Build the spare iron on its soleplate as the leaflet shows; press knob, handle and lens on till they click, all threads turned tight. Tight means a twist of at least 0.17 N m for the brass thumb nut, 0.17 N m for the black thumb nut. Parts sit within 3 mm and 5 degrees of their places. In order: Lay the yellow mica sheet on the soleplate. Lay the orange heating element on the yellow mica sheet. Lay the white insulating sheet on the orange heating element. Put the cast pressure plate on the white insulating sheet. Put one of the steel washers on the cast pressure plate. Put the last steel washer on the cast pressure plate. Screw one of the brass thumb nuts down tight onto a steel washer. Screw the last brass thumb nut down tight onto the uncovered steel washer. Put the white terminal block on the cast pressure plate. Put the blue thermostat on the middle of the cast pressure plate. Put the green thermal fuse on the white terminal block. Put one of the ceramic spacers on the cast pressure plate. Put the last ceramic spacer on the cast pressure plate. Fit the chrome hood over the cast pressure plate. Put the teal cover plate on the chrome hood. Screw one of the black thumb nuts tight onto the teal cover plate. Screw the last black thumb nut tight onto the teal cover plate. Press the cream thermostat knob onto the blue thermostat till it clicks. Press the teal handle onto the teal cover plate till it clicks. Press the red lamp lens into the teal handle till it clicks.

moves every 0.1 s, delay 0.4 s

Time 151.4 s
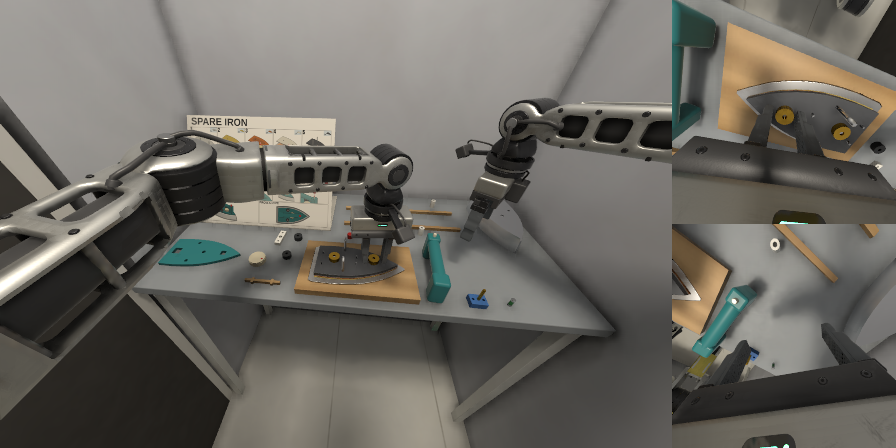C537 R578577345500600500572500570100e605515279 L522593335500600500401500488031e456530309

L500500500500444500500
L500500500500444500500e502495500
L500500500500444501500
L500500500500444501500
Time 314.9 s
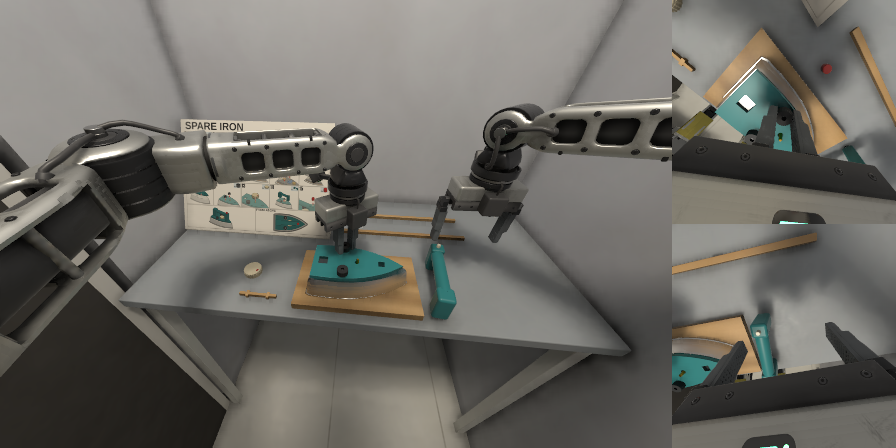C537 R568578336501600500600499494110e605510277 L506585336500600500587500550020e440528309

L500501500499553499500e500499500
L500501500499554499500
L500501500500554500500
L501501500500553500500
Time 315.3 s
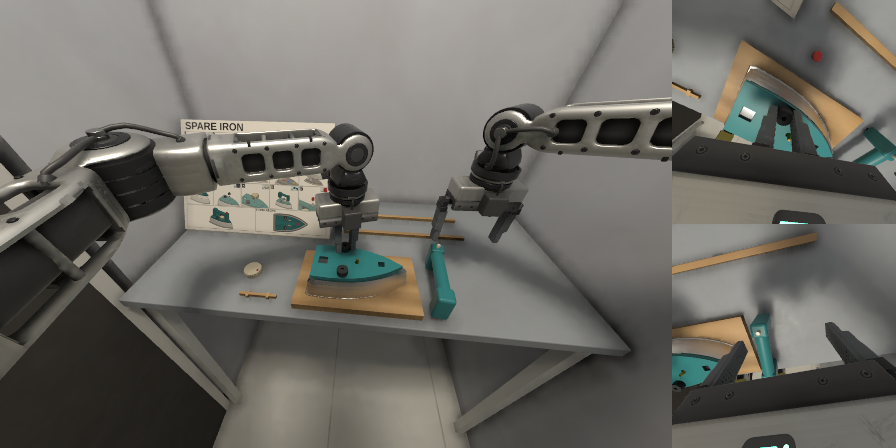C537 R568578336501600500600499495110e605510277 L506585336500600500599500512020e440529309

L501501500500553499500
L501501500500553499500e499501500
L501501500499553499500
L501501500499553499500
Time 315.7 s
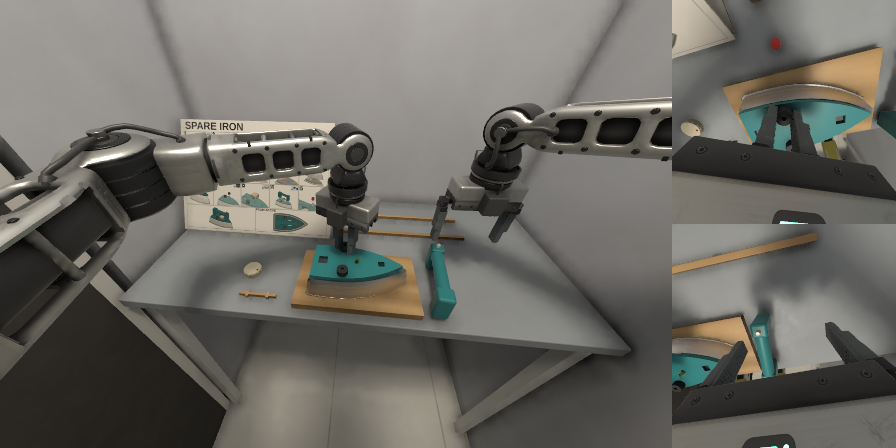C537 R568578336501600500600499495110e605510277 L506585336499600500579500438020e440529309

L501501500500554499500e500499500
L501501500500554499500
L501501500499553499500
L500501500499553499500
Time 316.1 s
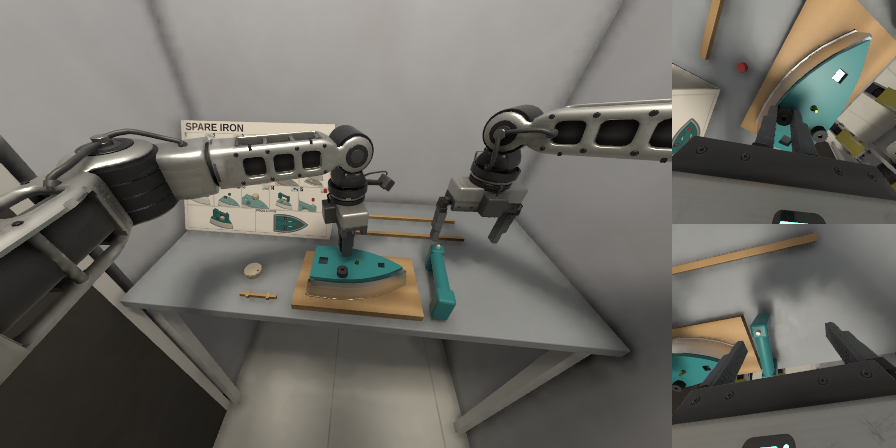C537 R568579336501600500600499494110e605510277 L506586336499600500512500401020e440531309

L501501500500553499500
L500501500500553499500e499499500
L501501500500553500500
L500501500500553500500
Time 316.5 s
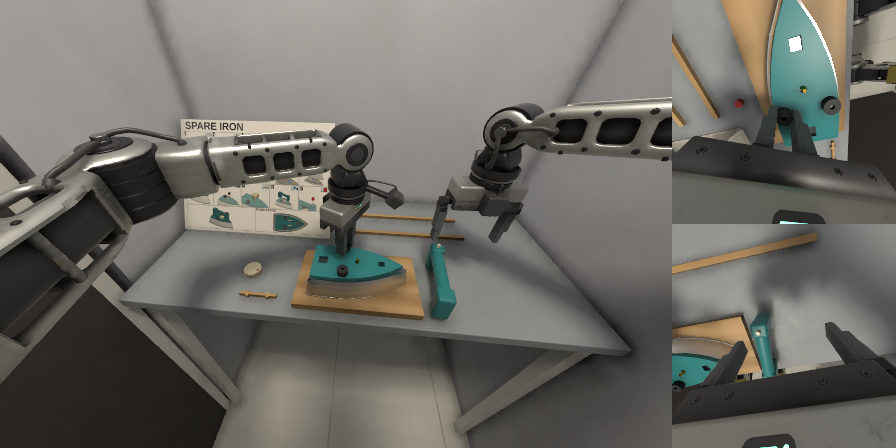C537 R568578336501600500600499495110e605510277 L506585336500600500438499421020e440530309

L500501500499553499500
L500501500499553499500
Re500500500 L500501500500553499500e500499500
L500501500500553499500
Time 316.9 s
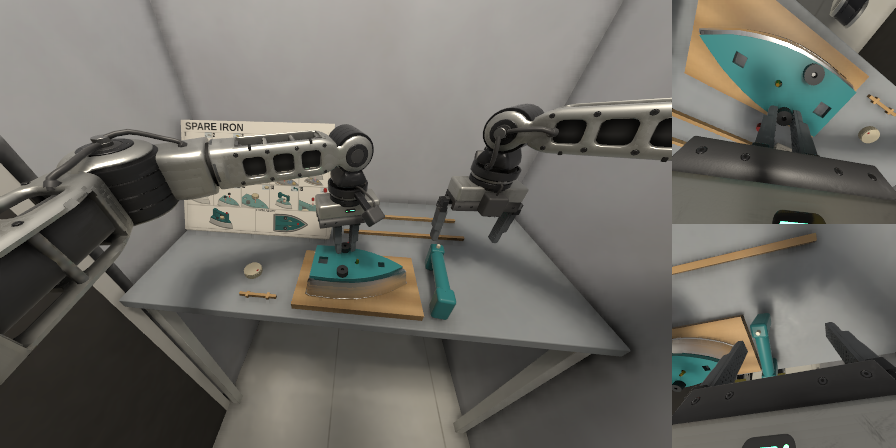C537 R568578336501600500600499494110e605510277 L506585336499600500401499488020e440531309

L500501500500550500500
L500501500500531500500
L500501500499512500500
hold
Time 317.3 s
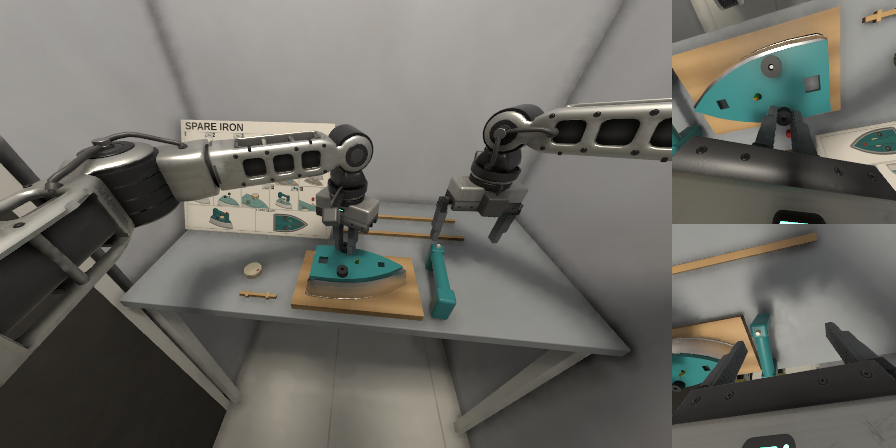C537 R568578336501600500600499494110e605510277 L506585336500600500421500561020e440532309

hold
L500501500500476500510
L500501500500453500500e500497500
L500500500500443500500
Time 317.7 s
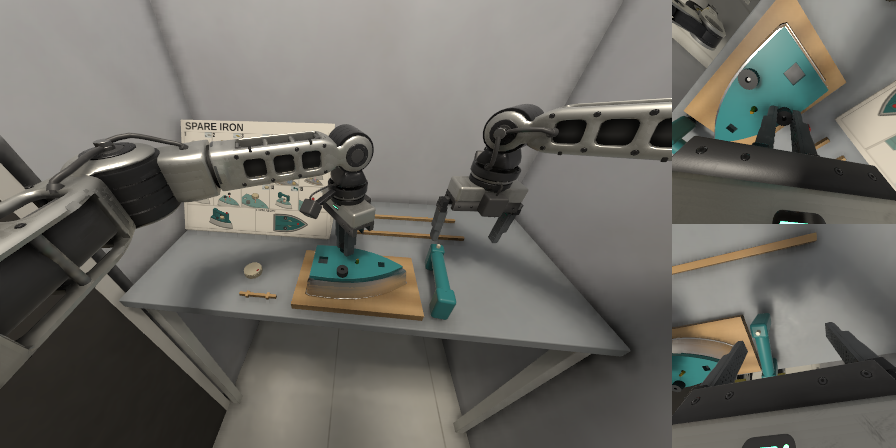C537 R568578336501600500600499494110e605510277 L506585336499600500450500587020e440532309

L500499500500443500500
L500500500500444500500
L500500500500444501500e501497500
L500500500500443501500
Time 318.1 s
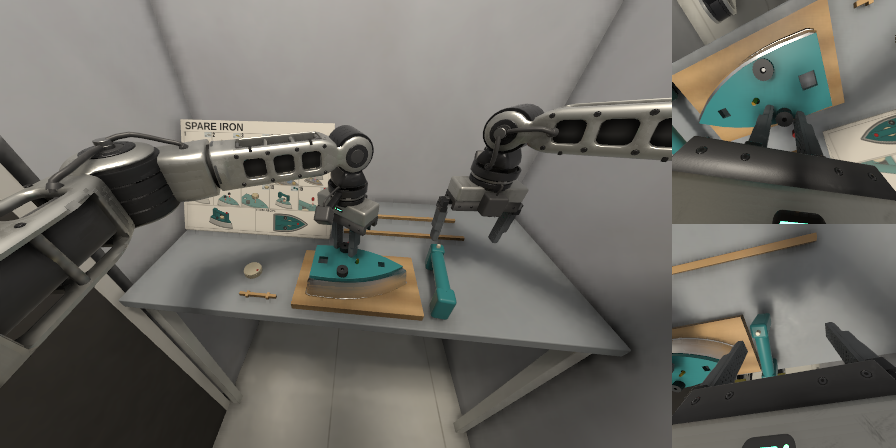C537 R568578336501600500600499495110e605510277 L506586336500600499418500557030e440532309

L500500500500443501500
L500500500500443501500
L500500500500444501500e501498500
L500500500501444500500
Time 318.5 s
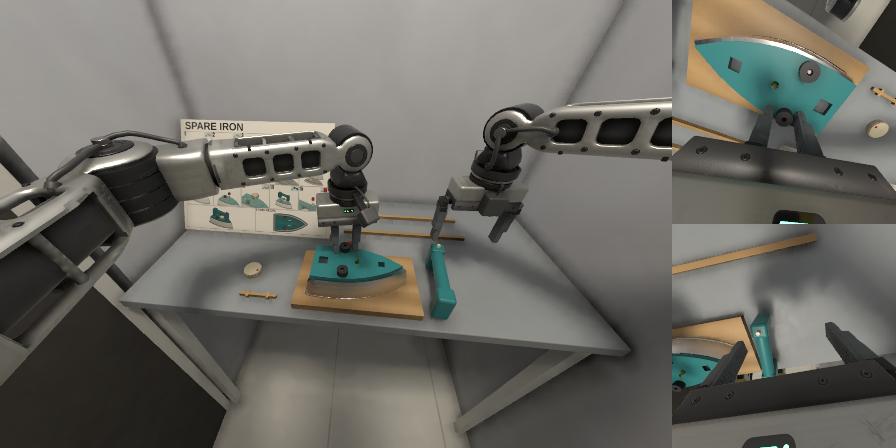C537 R568578336501600500600499494110e605510276 L506586336500600499403500478030e440531309

L500500500501443500500
L500500500500443500500e500498500
L500500500500444501500
L500499500500444501500
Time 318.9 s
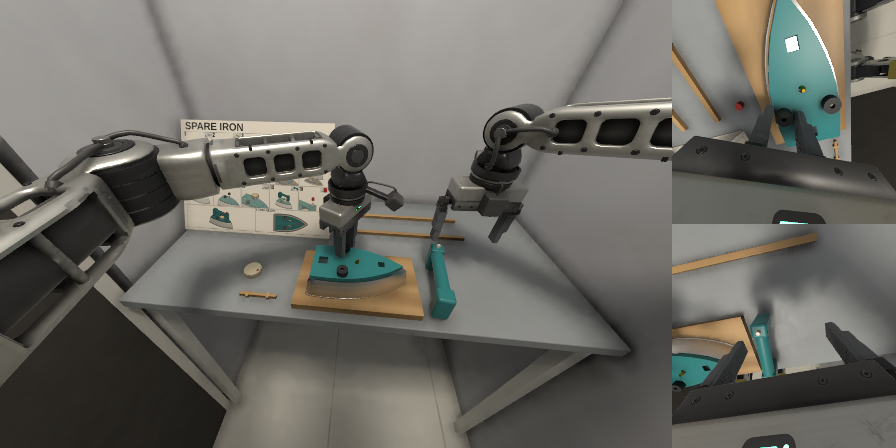C537 R568578336501600500600499494110e605510277 L506586336500600499451499413030e440531309

L500500500500443500500e500498500
L500500500500443500500
L500500500500444500500
L500500500500444500500
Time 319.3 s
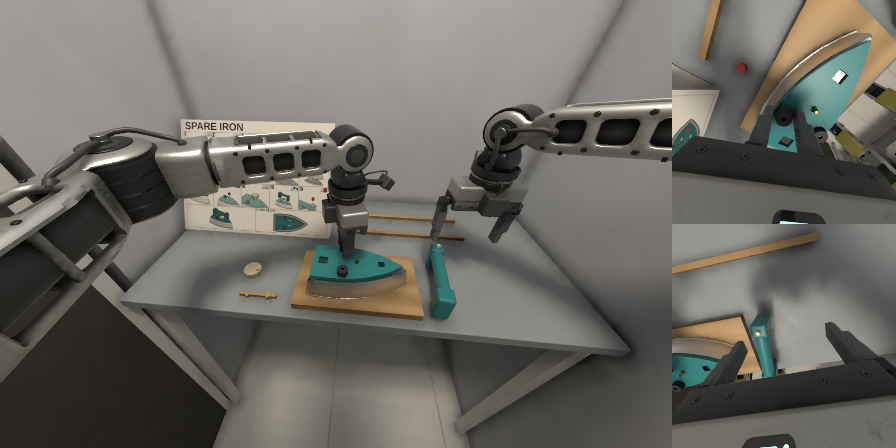C537 R568578336501600500600499495110e605510277 L506586336499600500532500405030e440530309

L500500500500443501500e501498500
L500500500500443501500
L500500500500444500500e500496500
L500501500500444500500
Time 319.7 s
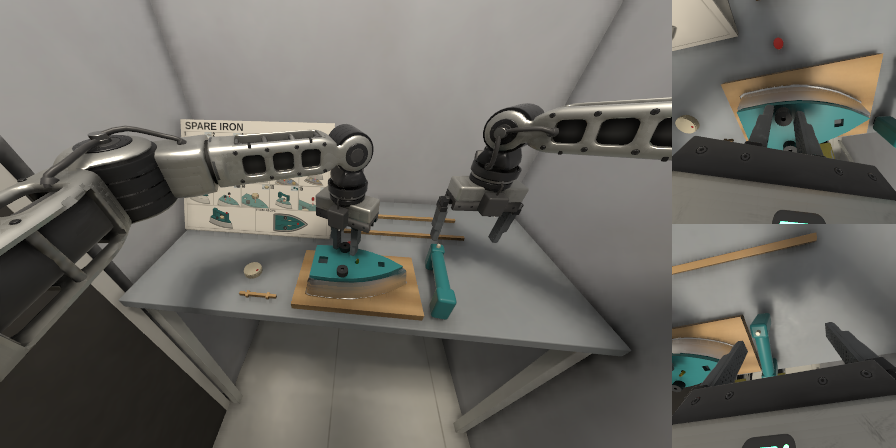C537 R568578336501600500600499494110e605510277 L506585336500600500592500460030e440530309

L500500500500443500500
L500500500500443501500e501498500
L500500500500444501500
L500500500501444501500
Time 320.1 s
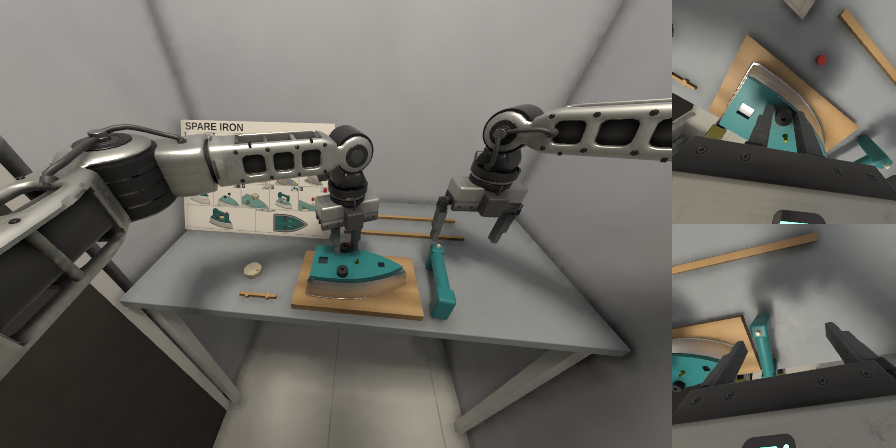C537 R568578336501600500600499494110e605510277 L506586336500600499591500541030e440529309

L500500500501447500500e500497500
L500500500500466500500
hold
hold
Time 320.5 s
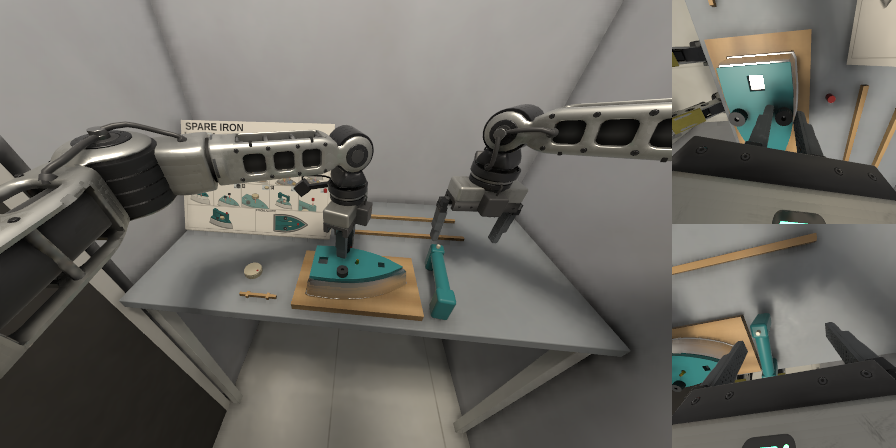C537 R568578336501600500600499494110e605510277 L506586336500600499530501595030e440529309

hold
L500500500500522500486
L500500500500543499500
L500500500500552499500e499500500
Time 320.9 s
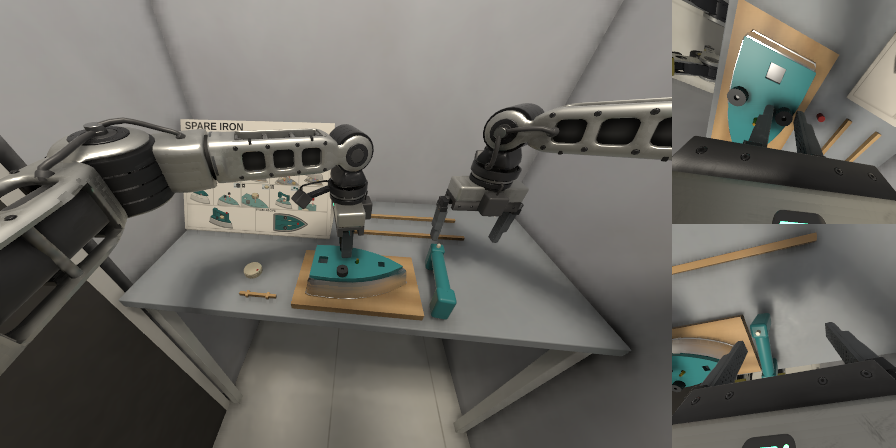C537 R568578336501600500600499495110e605510277 L506586336500600499490501600030e440528309

L500500500500553500500
L500500500500553500500
L500500500500553499500
L500500501500553499500e500499500
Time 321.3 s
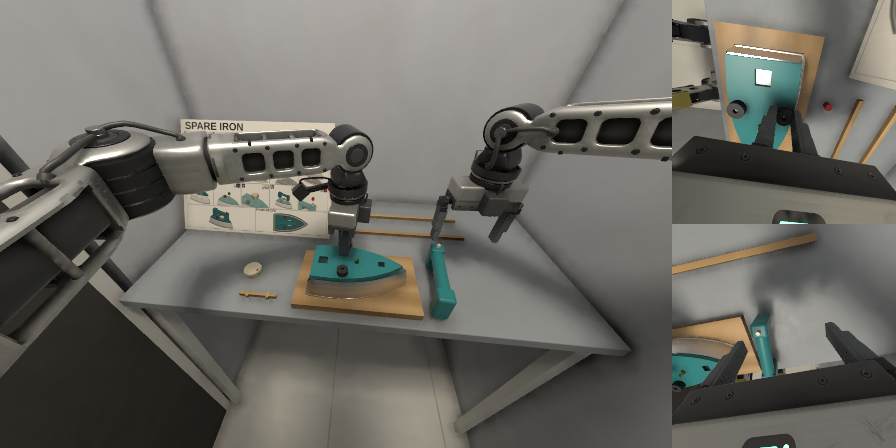C537 R568578336501600500600499494110e605510277 L506586336500600499530501595020e440529309

L500500501500553500500
L500500501500553500500
L500500501500553499500
L500500501500553499500
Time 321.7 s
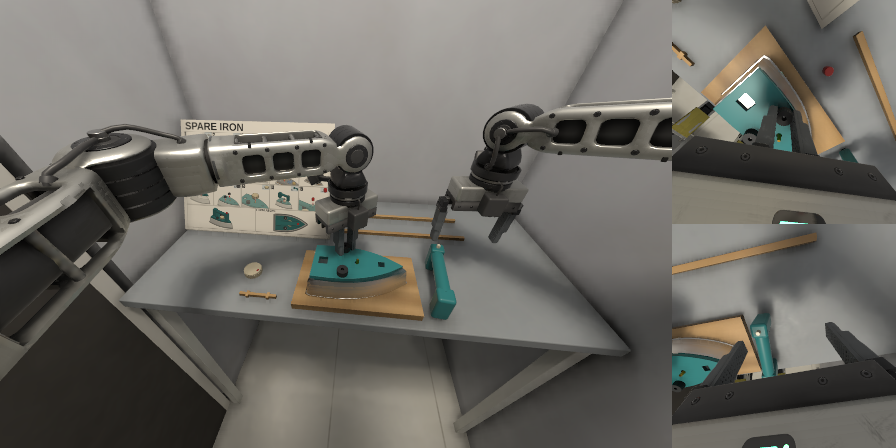C537 R568578336501600500600499495110e605510277 L506586336500600500589500546020e440529309

L501500501500553499500e500499500
L501500501500553499500
L501500501500553499500
L501500500500553499500
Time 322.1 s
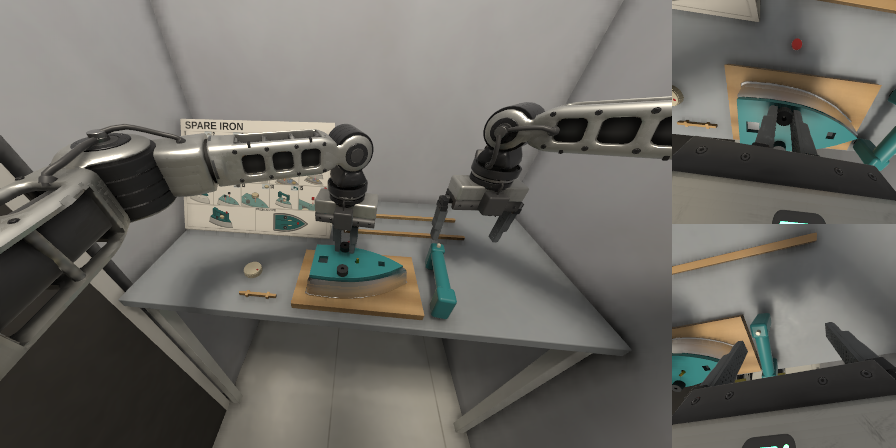C537 R568578336501600500600499494110e605510277 L506585336500600500595500470020e440529309

L501499500500553499500e499501500
L501499500499553499500
L501499500499553499500
L501499500499553499500e501499500
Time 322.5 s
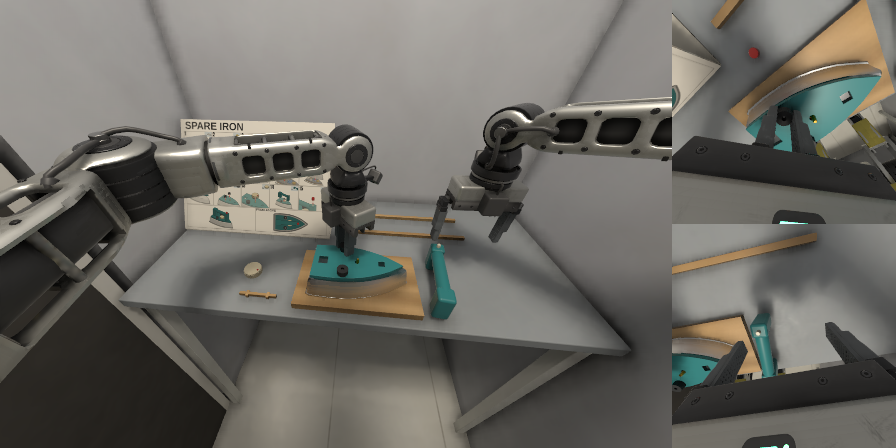C537 R568578336501600500600499494110e605510277 L506586336500600500546500411020e440530309

L501499500500553499500
L501499500500553499500
L501499500500553500500
L501499499500553499500e500498500
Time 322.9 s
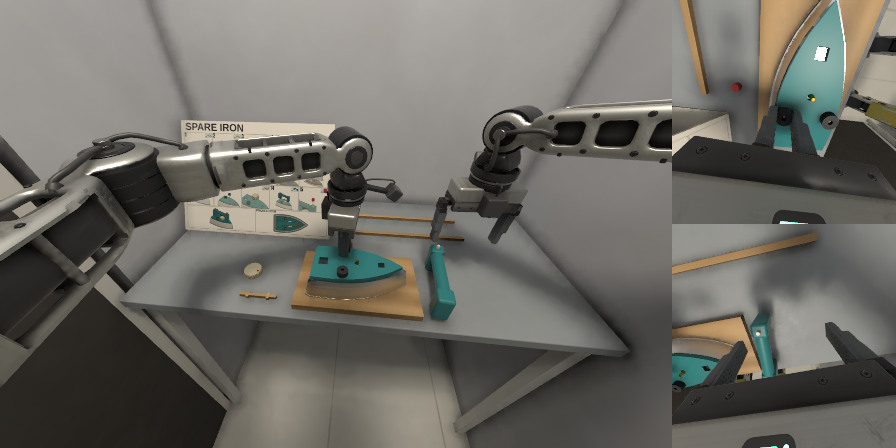C537 R568579336501600500600499495110e605510277 L506586336500600500471500404020e440532309

L501499499499553499500
L501499499499553500500
L501499499500553499500
L500499499500553499500e501500501
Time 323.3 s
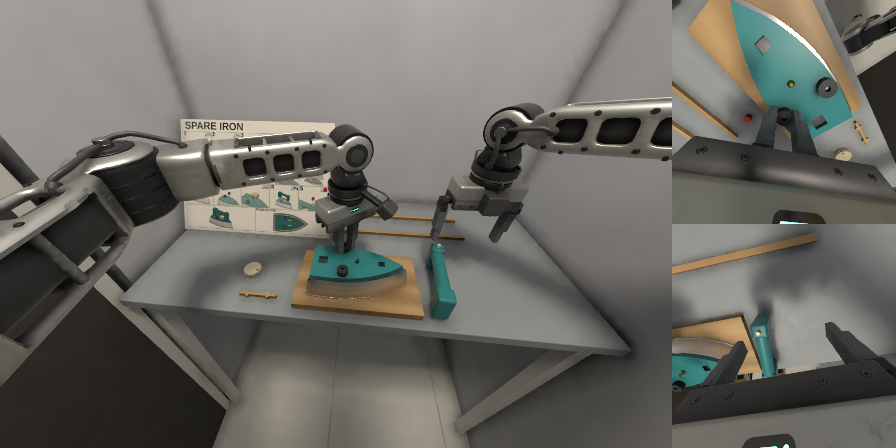C537 R568578336501600500600499495110e605510276 L506586336500600500412500453020e440531309

L500499499499553500500
L500499499499553500500
L500499499499550499500
L500499499500532499500
